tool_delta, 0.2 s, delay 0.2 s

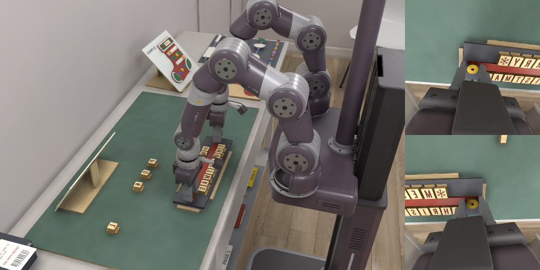R 33 937 1245, -1 100 0, 15 0 99, 31. L -60 937 955, 0 100 1, 37 -1 93, 31. Base. Camera 991, -1 60 80, 100 2 0

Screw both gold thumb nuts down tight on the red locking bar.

R500500500501499403500 L500501500501500403500 B500500500
